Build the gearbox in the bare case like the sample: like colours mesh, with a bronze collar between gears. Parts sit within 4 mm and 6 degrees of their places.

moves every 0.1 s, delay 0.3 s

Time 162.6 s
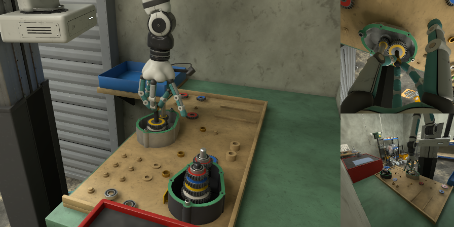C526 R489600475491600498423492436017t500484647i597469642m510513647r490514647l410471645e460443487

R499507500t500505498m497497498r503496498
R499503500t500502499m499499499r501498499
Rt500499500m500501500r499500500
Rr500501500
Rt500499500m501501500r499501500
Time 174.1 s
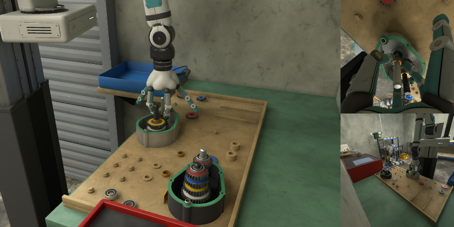C526 R495608485501600499469499405028t500478647i606466635m513518647r487518647l392465633e466448492

R499491499
R499482500
R499472500
R499465501t500499500m501501500r499501500
R504462509500497500500t500495500m503504500r497504500
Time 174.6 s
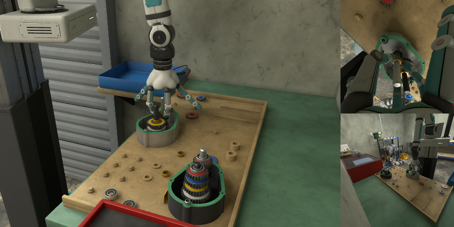C526 R495606485501600499469499405028t500478647i613463629m513518647r487518647l387464629e464445493

R510465519500494500500t500492500m505507500r495507500
R517481531499492499500t500491500m506508500r494508500
R522498539499490499500r496506500
R522509542499489500500
R522513541499488499500
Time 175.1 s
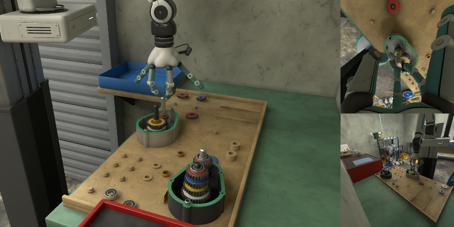C526 R498588491502600498474499403039t500472647i613463629m516522647r484522647l388464629e453434500

R522514541499488499500
R522513541499489499500
R522513541499489499500
R522514540499489499500
R522514540499488499500
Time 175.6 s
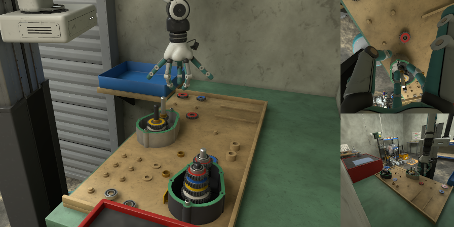C526 R510594514503600496496496400050t500467647i613463629m519527647r481527647l388464629e462442514

R522513540499489499500
R522513540499489499500
R521513540499489499500
R519515536499490499500
R516516530499491499500
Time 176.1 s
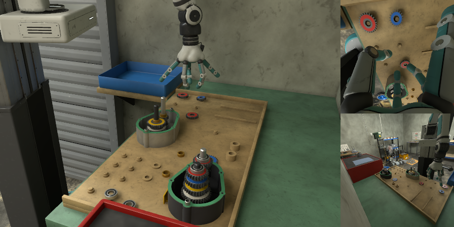C526 R523602537505600493517493402050t500467647i613463629m520527647r481527647l388464629e469453528

R510516518499494499500
R504514508
R501510501
R499505499
R499501499
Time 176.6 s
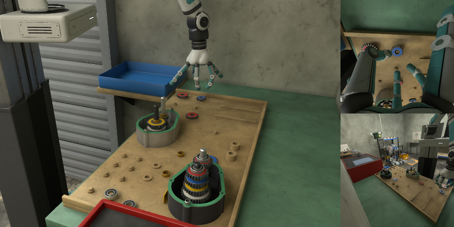C526 R531611553507599491532490406050t500467647i613463629m520527647r481527647l388464629e474465537

hold
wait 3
R499499499
R499500499501499500500
R499504499501497501500
R499508498502496501500
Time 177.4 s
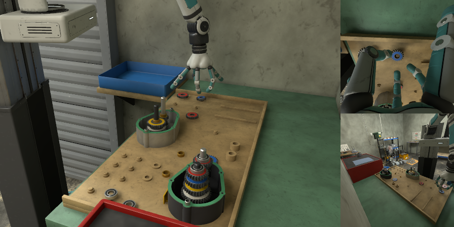C526 R532613553507599492531490406050t500467647i613463629m520527647r481527647l388464629e474466537

R500510497502495501500
R501510498502495501500
R500512498501496501500
R499513498
R500510499
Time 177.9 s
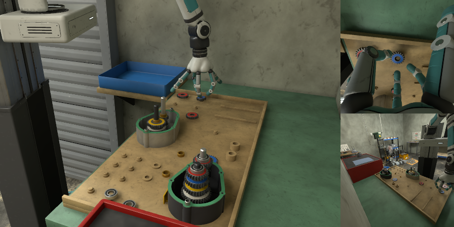C526 R532618553506600495539493408050t500467647i613463629m520527647r481527647l388464629e476470536

R499508499
R499504499
hold
Rt500503500m498497500r502497500
Rt500504500m497496500r503496500
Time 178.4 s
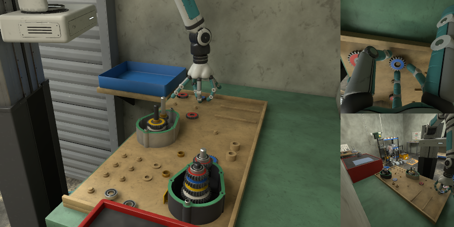C526 R532623553505600496540494409049t500468646i613463629m520527647r481527647l388464629e478474537

Rt500504500m497496500r503496500
Rt500504500m497495500r503496500
Rt500504501m497495500r503496500
Rt500504501m499499500r501498500
Rt500500499m498498499
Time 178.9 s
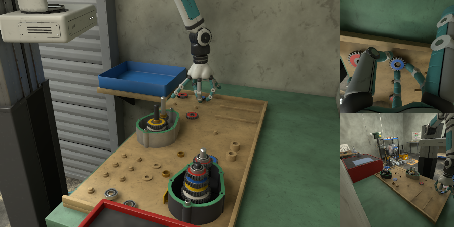C526 R532623553505600496540494409041t500472646i613463629m517523647r483523647l388464629e478474536

Rt500503498m497496498r503496498l501500501
Rt500506496i496502504m495493496r505494496l506502505
Ri493503506r505494497
Rt500506498i493503506l506502505
Ri493502505l506502505
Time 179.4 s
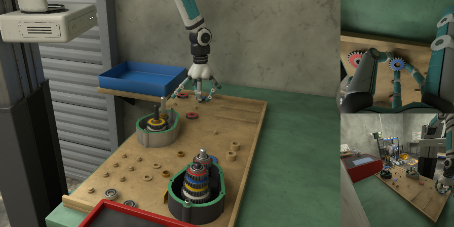C526 R532623553505600496540494409037t500473646i612463630m516522647r484521647l389464631e478474536

Ri494502505l506502505
Ri494502504l506502504
Ri494502504l506502504
R499496499l506502504
R499488499i495502503l507502504
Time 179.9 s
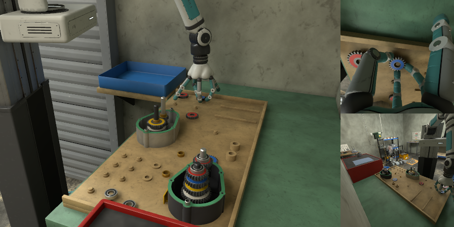C526 R532623552505600496540494409036t500474646i602467638m515522647r485521647l398467638e478474536

R496479495t500505498i495501503m497495498r503496498
R491473487501499500500t500504499i496501502m498496499r502497499l503501502
R486473476501498501500t500505498i499500500
R481476465501497502500i499500500m498495498r502496498l501500500
R477479460501496502500t500507497i498501501m497494498l501500500
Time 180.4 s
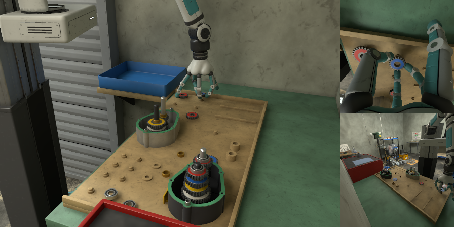C526 R531616550505600496541494409037t500473646i594469643m516521647r485521647l406469643e476467534

R476480459501496502500i497501502m497494497r503495497
R476480459501496502500i497501502r503496498l503501501
R476480458501496502500i497501501
R476480458501497502500r502496498
R476480459501497502500
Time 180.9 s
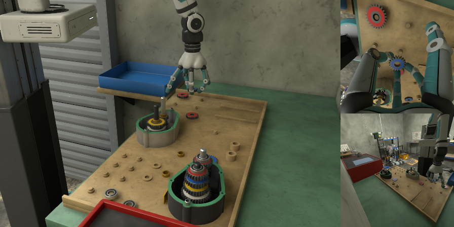C526 R519604529502600499547498412036t500473646i592470644m516521647r485520646l408470644e470452521

R476480459501496502500
R476481459501496502500
R476481459501496502500
R476480459501496502500
R477482460500496502500
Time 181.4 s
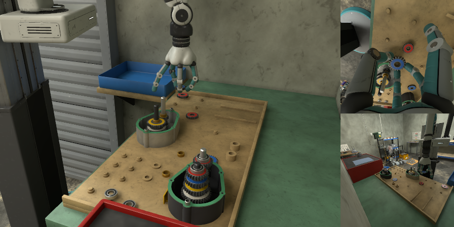C526 R507594507499600501554501416036t500473646i589471645m516521647r485520646l410471644e461440507

R478486462500497502500
R482493470501498502500
R489503482
R495507492500499501500
R498506497
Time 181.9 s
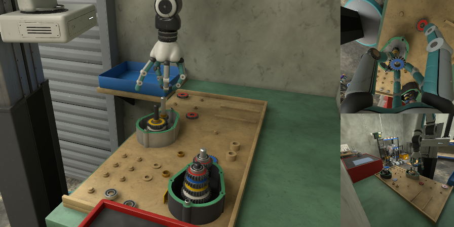C526 R495586487496600503559505419036t500473646i589471645m516521647r485520646l410471644e452433495

R499503499499500500500
R499501500
R499500500
hold
hold
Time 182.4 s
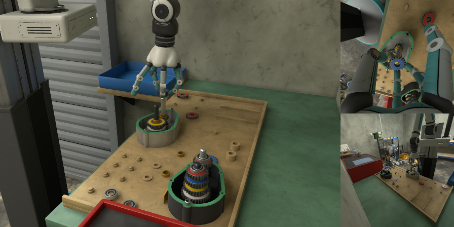C526 R494589485495600503559505420036t500473646i589471645m516521647r485520646l410471644e453435494

hold
R499502500501500498500
R498504500502500497500
R498505500501500498500t500508496m497495498r501496499
R499506500
R499507500
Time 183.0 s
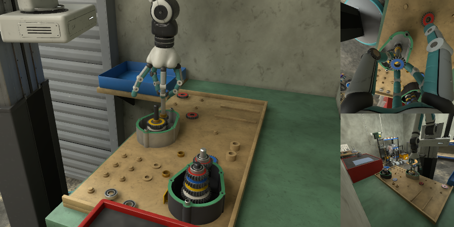C526 R494590485497600504559505420036t500473646i589471645m516521647r485520646l410471644e454435493

R500506499
R499506499t500506497m497493497r503496498
R499509500
R499515500
R499519499m496494497r504498498
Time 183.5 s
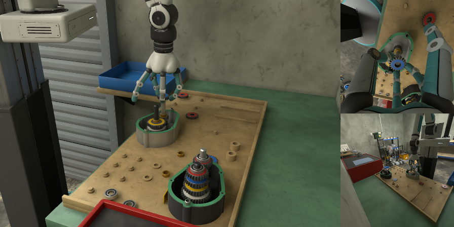C526 R494594485498600504559504420036t500475645i589471645m516522647r484520647l410471644e457438493

R499521499
R499520500
R499515500
R499509500t500504499m497496498r502499500
Rt500501500m499498500r501499500
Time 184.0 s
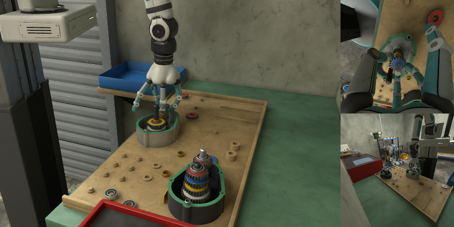C526 R494605485498600504559505420036t500474645i589471645m517521647r485520646l410471644e464446491

Rt500499500m500501500r499500500
hold
Rt500499499m500501499r500501499
Rm501501500r500501500
Rt500498500m502501500r499502500
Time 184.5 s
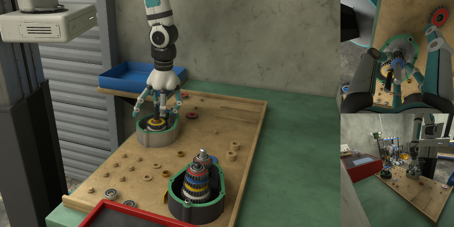C526 R494607485498600504559504420039t500473646i589471645m517523648r484521647l410471644e465447490

hold
Rm501501500
Ri506498497m501502500r499502500l495498497
Ri512496493m500501499l488496493
Rt500499501i513496492r499502500l487496492
